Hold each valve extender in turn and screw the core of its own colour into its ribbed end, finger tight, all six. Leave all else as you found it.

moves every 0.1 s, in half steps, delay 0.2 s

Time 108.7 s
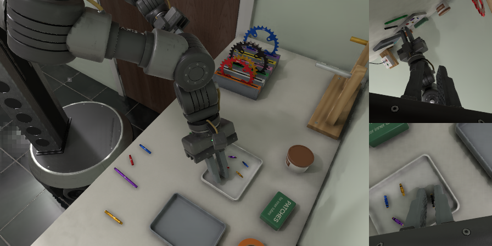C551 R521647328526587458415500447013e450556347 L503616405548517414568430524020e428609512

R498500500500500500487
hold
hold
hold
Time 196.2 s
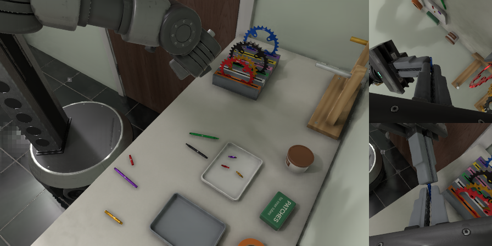C551 R507617399501568573583458538005e446538339 L506617402548517414577539551003e447588517

L500500500560522391500
L500500500558520393500
L500500500558520395500e509478491
L498500500560520393500e504492497
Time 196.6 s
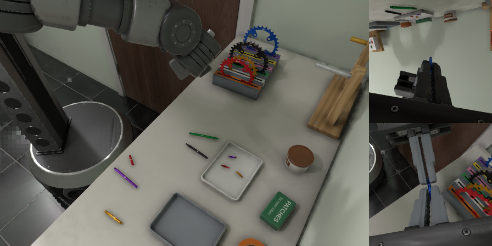C551 R507617399501568573583458538005e446538339 L506617402548517414577445532003e453575513

L498500500558522393500e500500500
L500498500558522391500e500498498
L500500500558522391500e500502498
L500500500558522393500e500500502
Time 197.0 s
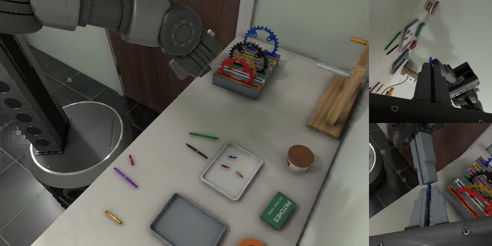C551 R507617399501568573583458538005e446538339 L506617402548517414515402489003e453574513

L500500500560522393500e500502502
L498500500558520391500e498500502
L498498500558522391500e500500500
L500500500560522391500e500498500
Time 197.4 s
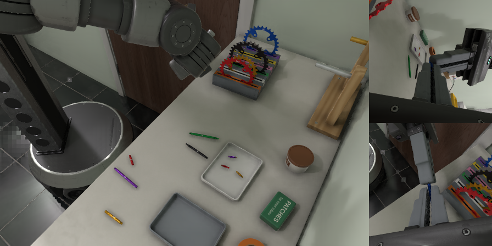C551 R507617399501568573583458538005e446538339 L506617402548518414443432454003e453574513

L500498500560522391500e500500500
L500500500558522391500e498502500
L498500500558522393500e500502500
L498500500555520400510e500498500
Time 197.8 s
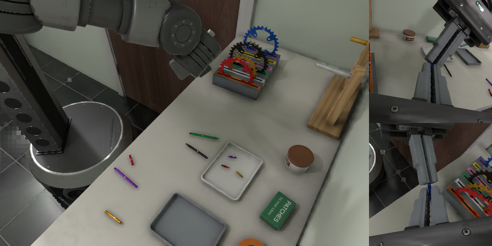C551 R507617399501568573583458538005e446538339 L506617402548518414413514454003e453574513

L500498500535514435500
hold
L500500502503502495500
hold
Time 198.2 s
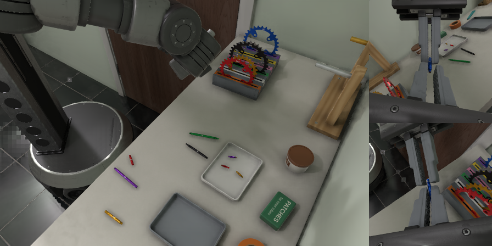C551 R507617399501568573583458538005e446538339 L506617402548517414428564472013e453574512

hold
hold
L500500500476490544500
L500500500453482587500
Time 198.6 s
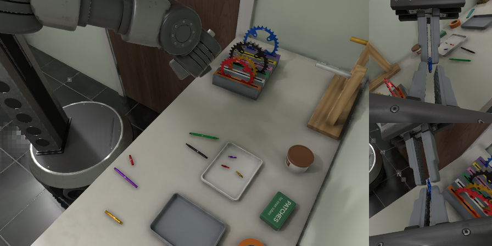C551 R507617399501568573583458538005e446538339 L506617402548518414428564473013e453573512

L500500500442478607500
L498498500442478605500
L498500500440478607500
L498498500440480607500
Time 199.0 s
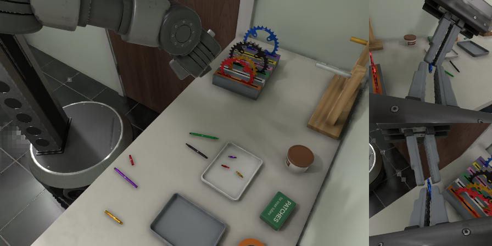C551 R507617399501568573583458538005e446538339 L506617402548518414413503451013e451580515

L500498502440478609500
L500500502442478607500
L500500502442478609500
L500500500442478607500
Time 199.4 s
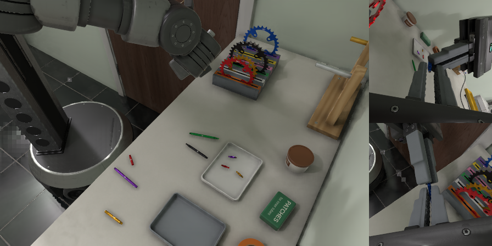C551 R507617399501568573583458538005e446538339 L506617402548517414451424457013e445591517

L500498500442478607500
L500500498440478607500
L500500500440478607500
L498500500442480607500e471520478
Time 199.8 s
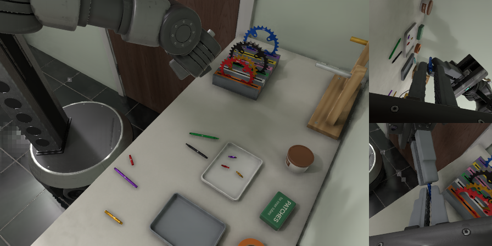C551 R507617399501568573583458538005e446538339 L506617402548517414526404495013e437600514

L500500502442480607500e491506491
L500498500442478607500e500500498
L500500500442478607500e502500500
L500498500442480607500e500502498
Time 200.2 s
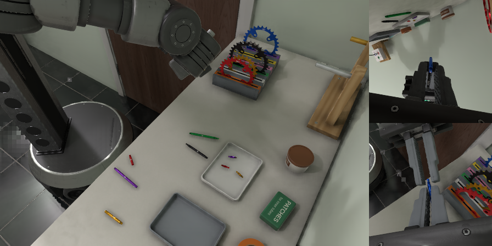C551 R507617399501568573583458538005e446538339 L506617402548517414584465540013e431605509

L500498500440480607500e500500500
L500500500440478609500e502498502
L500500502442478609500e502498502
L500500502442478607500e498500500
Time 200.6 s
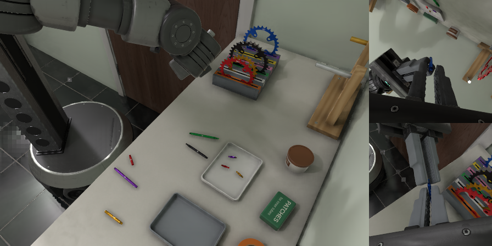C551 R507617399501568573583458538005e446538339 L506617402548517414571550550013e431605509

L498500500440478609500e498502498
L498500500440480607500e502500502
L500498500440480609500e502498502
L500498500440478609500e502498502
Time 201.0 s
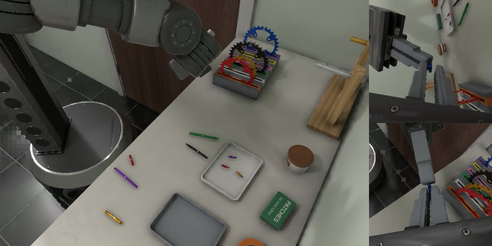C551 R507617399501568573583458538005e446538339 L506618402548517414504597522013e431605509

L500498500442478609500e500500498
L500500502445480600487e498502498
L500500500465486565500
L498500500485494526500
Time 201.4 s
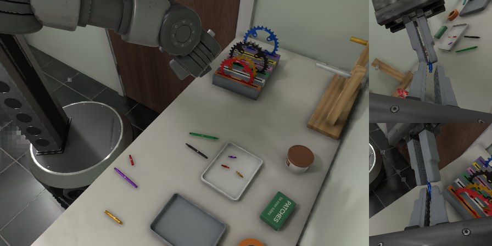C551 R507617399501568573583458538005e446538339 L506617402548518414435573479013e431605509

hold
hold
hold
R500500500500500500510 L500500500
R500500500500500500508
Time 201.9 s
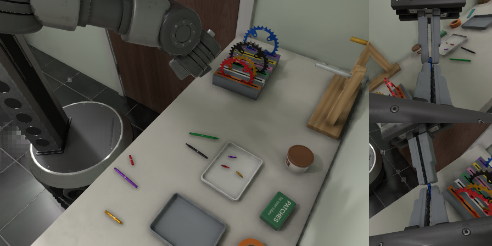C551 R507617399501568573583458538005e446538339 L506617402548518414428564473003e430605509

hold
hold
R500502502
R503508504
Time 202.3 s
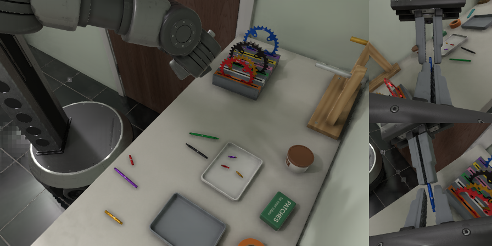C551 R507617399501568573583458538013e446538339 L506617402548518414428564473003e430605508

R503510506500500500487
hold
hold
hold
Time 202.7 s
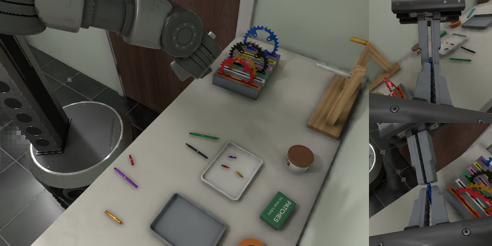C551 R507619399501568573583458538006e446539340 L506618402548518414428564473003e430605509

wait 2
L500498500523510459500
L500498500545518415500e536474527
L500498500556522393500
L500498500558522393500
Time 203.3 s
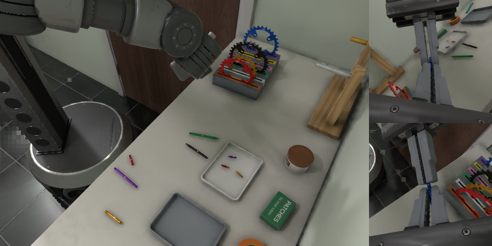C551 R507619399501568573583458538005e446539340 L506618402548518414448585488003e433603511

L498498498556520395500e541462521
L498498498556522395500
L500498498558522395500
L500498500556522395500e535452505
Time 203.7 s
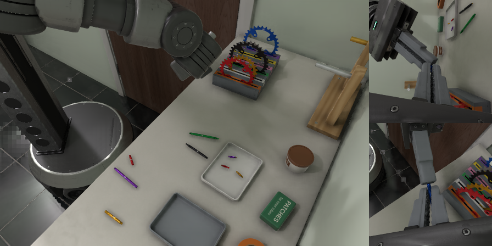C551 R507619399501568573583458538005e446539340 L506618402549517414522592531003e442595516

L500498500556522393500
L500498500558522393500
L500498498558520395500e527448490
L498498498558520395500
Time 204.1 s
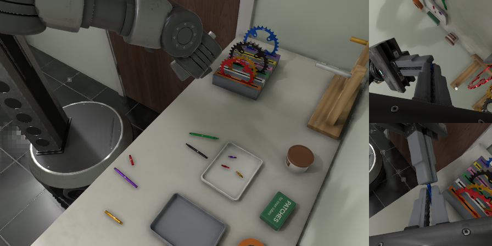C551 R507619399501568573583458538005e446539340 L506618402548517414580532551003e448586517

L498498498556522395500e522446481
L500498498556522393500
L500498500556522393500e508474487
L500498500558522393500e503494495
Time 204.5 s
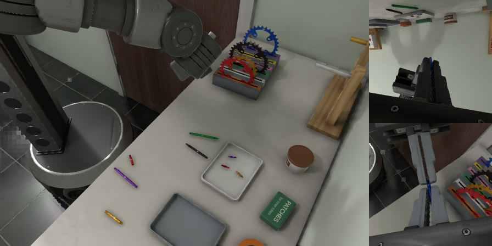C551 R507619399501568573583458538005e446539340 L506618402548517414583458538003e452578514

L500498500558520393500e498504502
L500498500556520395500e500502500
L498498500556522393500e500502500
L500498498558522393500e500500500
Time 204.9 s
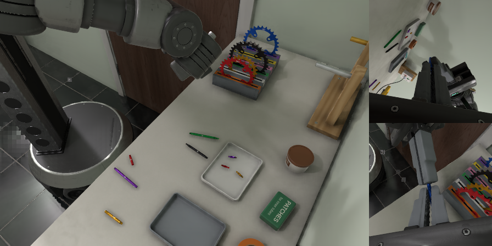C551 R507619399501568573583458538005e446539340 L506618402548518414521403492003e453574513

L500498498556522393500e499500496
L500498500556522393500e500500498
L498498500556522393500e500500498
L498498500558520393500e500502500
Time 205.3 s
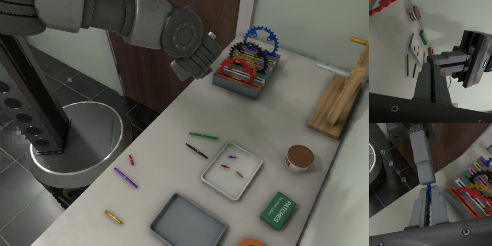C551 R507619399501568573583458538005e446539340 L506618402548518414455420459003e453574513

L500498500558522391500e498506502
L500498500556522393500e498504500
L500498500556522393500e500500498
L498500500558522393500e502498498
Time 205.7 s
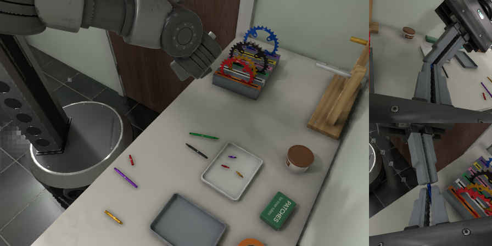C551 R507619399501568573583458538005e446539340 L506617402548518414413494450003e453574513

L500498498558522393500e501492496
L500498498558522393500
L500498500558522393500
L498500500555520400500e505468479
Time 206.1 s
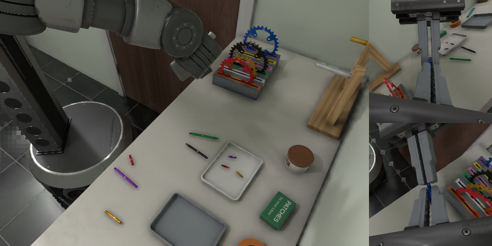C551 R507619399501568573583458538005e446539340 L506617402548518414434572478003e453573512

L500500500534514437500
R500500500 L500500500513506474500
hold
hold
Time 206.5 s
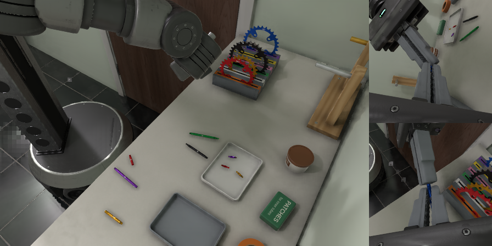C551 R507619399501568573583458538005e446539340 L506617402548517414485598511003e454567508

L500500500500500500517
hold
hold
hold
R500500498
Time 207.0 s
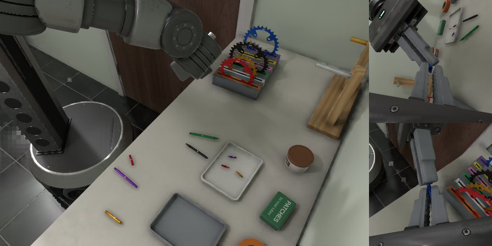C551 R507619399501568573583458538005e446539340 L506617402548517414485598511016e454568508

R504504483
R503508463498502502500
R492514443493514511500
R481518432489528522500 L498500502497498506500
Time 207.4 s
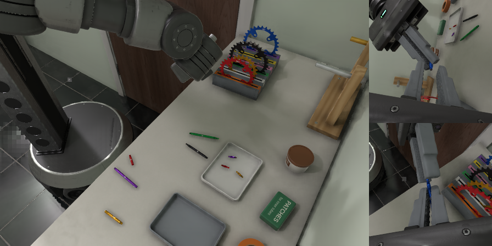C551 R508619397501568573583458538005e446540340 L506617402548517414485598511020e454568508

R471520433481552535500 L495496505482494533500
R468518442472572546500 L491494507466488563500
R467516452469586551500 L491494509455484585500
R468514458470592548500 L493494509448482594500
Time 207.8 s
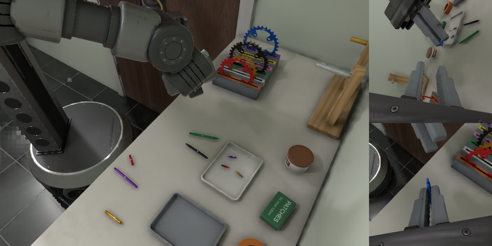C551 R504623384506576565596478517005e442539335 L505617402548517414470595502020e454568510

R470514460475596540500 L497496506448480594500
R468516460476600534500 L496498503448480596500
R467518462477604527500e477496483 L496498503448482596500
R469516464481606521500e487496492 L497498505448482596500e489528512
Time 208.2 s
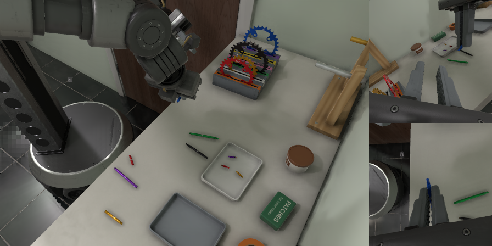C551 R498627374515590540588506453005e434538329 L504616404548518414421551466020e453577517

R471516466484606514500 L499496504448480594500e475548511
R467520466485606508500 L500496502448480594500
R465522464486608500500 L498502502448480596500
R465522462487608492500 L498498502446480596500
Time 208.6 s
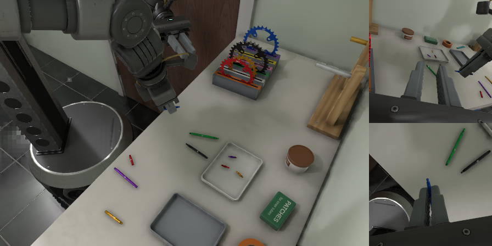C551 R490631366523597509521504402005e430538326 L504616404548518414421466449020e447589521

R460528459488606485500e513514506 L496498503446480596500
R456536456489600481500e516518512 L498498502448482594500
R454546456492572483500e502526502 L500498502448482596500
R454554458496540488500e483528494 L500500502448480596500
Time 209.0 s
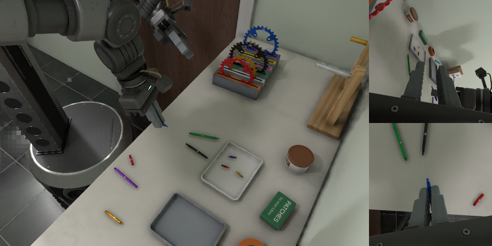C551 R482637357529594481449498414005e431541327 L503616404548517414472410467020e440599520

R465554468499518494500 L498500500448480596500
R479546483500506498500 L496498499450482592500
R491530493 L500498500453484583500
R498514500500498500510 L500500502461486572500
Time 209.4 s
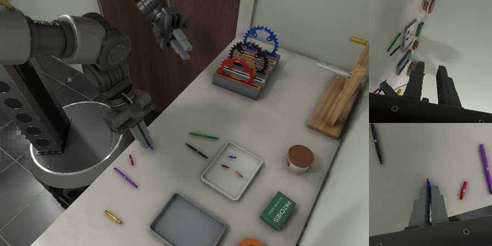C551 R475646351529592474433500425005e429546325 L503615404548517414533406499020e434605516

R502502502500500500508 L500500502476490546500
R500500500
L500500500
hold
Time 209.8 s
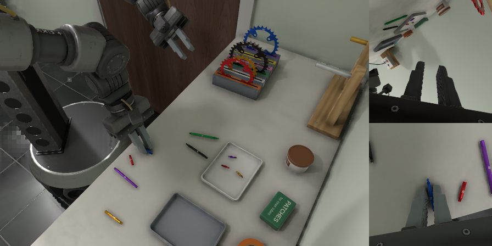C551 R475649350529592474434500425013e429548326 L503615405548517414568431524020e427609511

hold
hold
hold
hold
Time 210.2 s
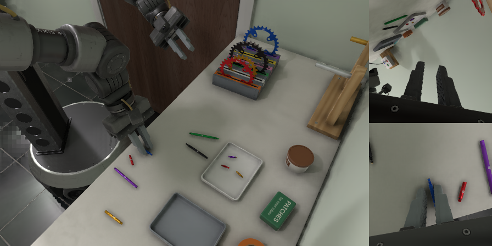C551 R475649350529592474434500425013e429548326 L503615405548517414567430524020e427609511

R510478499
R524456495500498498500
R551446487495494491500
R576452480487488482511
R603464472478482469500
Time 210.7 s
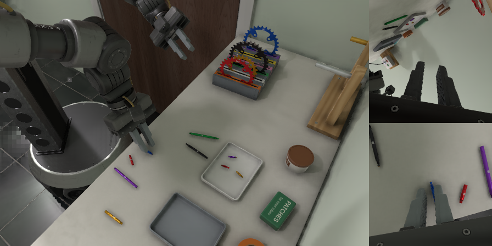C551 R477645350530592474434500425013e428546325 L503615405548517414567430524020e427609511

R619476468472478459500e505510503
R623490467470478458500e509520505
R614502466472480459500e516526516
R597514471478486469500e525530521
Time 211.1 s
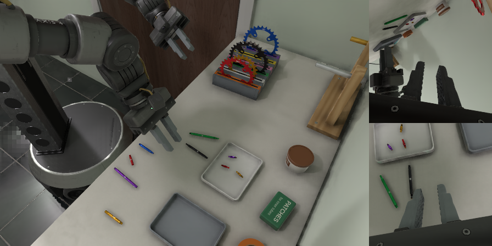C551 R500637344554577466445502416024e430546326 L503615405548517414567430524020e427609511

R577522475485492480500e525534523
R552530485e519538520
R533530489e512530515
R516520496500498498500
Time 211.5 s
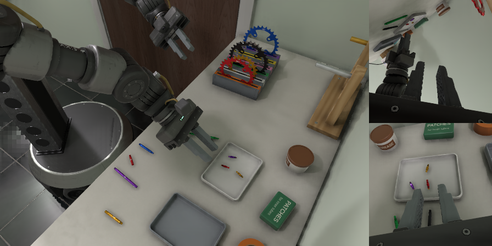C551 R519641338569561462452500412024e435553331 L503616405548517414567430524020e427609511

hold
R498500500
R498500500
R500502500500500500489
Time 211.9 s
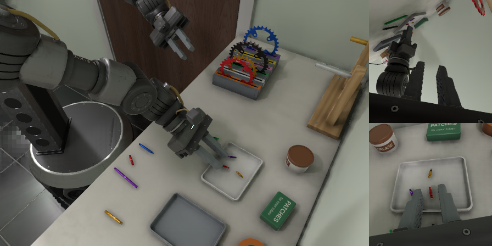C551 R522644337570560462453500412024e436555332 L503615405548517414567430524020e427609511

R504504499
R508508497
R512510496
R510510499
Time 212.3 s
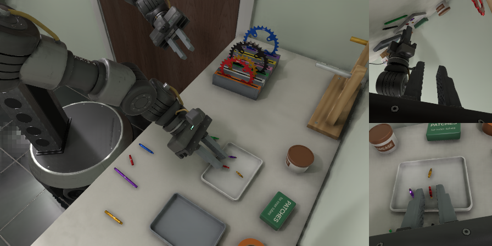C551 R522644337570560462453500412013e436556332 L503615405548517414567430524020e427609511

R506508499
R502506500
R500504500
R500502500
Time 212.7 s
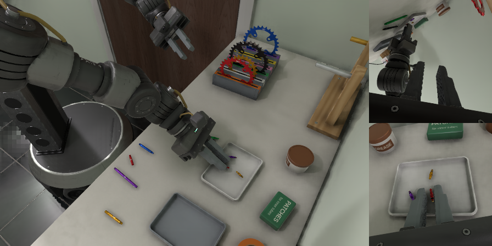C551 R524646337570560462453500412013e438557334 L503615405548517414567430524020e427609511

hold
hold
R500500500500500500487
hold
hold
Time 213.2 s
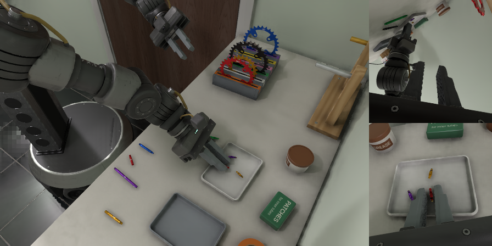C551 R524647337570560462453500412013e438557334 L503615405548517414567430524020e427609511

hold
hold
hold
R497474508 L500504502490496517500e505496505
R493448521498494502500 L503508504481494535500
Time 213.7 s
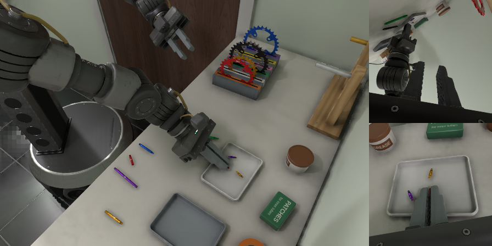C551 R524647337570560462453500412004e438558334 L503615405548517414567430524020e427609511

R488432542496474515500 L503508506477492541500e503498504
R482434561494450529500 L500504502479492537500e500500502
R481440567491426538500 L500500502487494524500
R481452567491408540500
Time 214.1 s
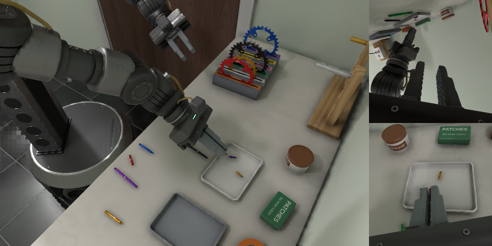C551 R523637342570564470464495407004e435552331 L503617405548517414580450534020e428609511

R481462565493396535500
R480466563496392527500
R480470563500390516500
R480472563505390507500
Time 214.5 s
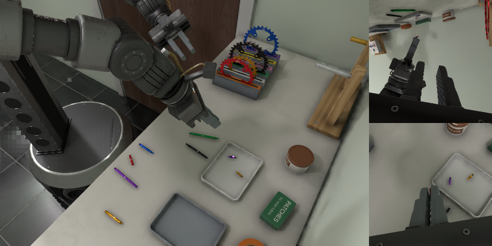C551 R518628356559580508530487405004e430540326 L503617405548517414582458538020e428609512

R482474563512392498500
R483474565517390490500
R481476567524394481500
R479478569531398474500
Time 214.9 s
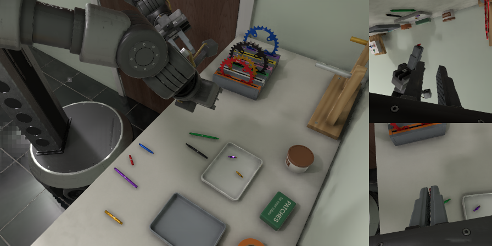C551 R514621370530579553592491462004e435537329 L503617405548517414582457538020e428609512

R478478576536406469500
R475478580540412466500
R473482584536432471500
R473486584529454478500
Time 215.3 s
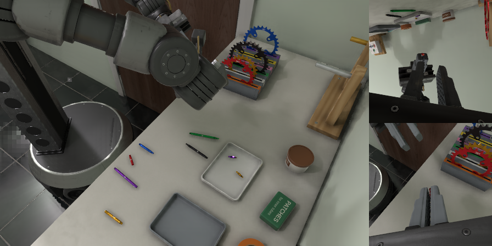C551 R510617383502562578595475518004e444539337 L504617405548517414582457538020e428609512

R477492572516476488500
R481498553
R490500528
hold
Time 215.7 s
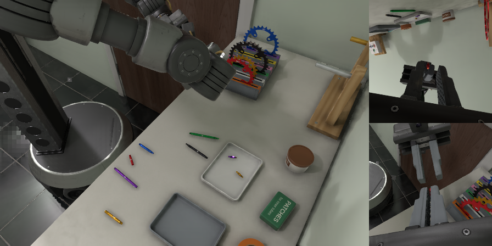C551 R504615400485549586582458538004e450544344 L504617405548517414582457538020e428609512

hold
hold
L501502494500500500493
L504502487e511488492
